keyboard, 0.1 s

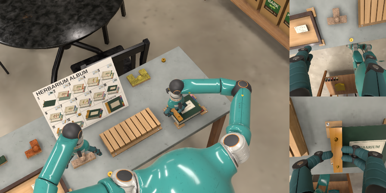R 113 1581 951, 1 100 0, 84 -1 54, 18, tips 0 -20 129, 12 16 130, -12 16 130. L -305 1377 607, -1 100 -1, 95 1 32, 126, tips 0 75 145, 12 -74 147, -12 -74 147. Base. Camera 1620, -2 83 56, 100 3 0

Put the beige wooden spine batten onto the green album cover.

R> f2 x15
